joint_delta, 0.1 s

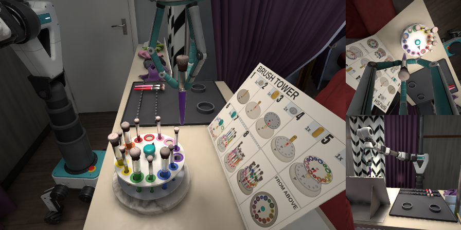R joints 115 51 -93 52 -85 106 58, 637 -435 305, 7 5 -100, -56 83 0, 12, tips 0 -11 198, 14 8 198, -9 5 198. Torso joints 334. Base. Camera 636 -796 466, -5 83 -56, 100 6 0

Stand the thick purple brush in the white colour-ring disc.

R465530496548497468515488t500512496i481489492m519491491 B500500500
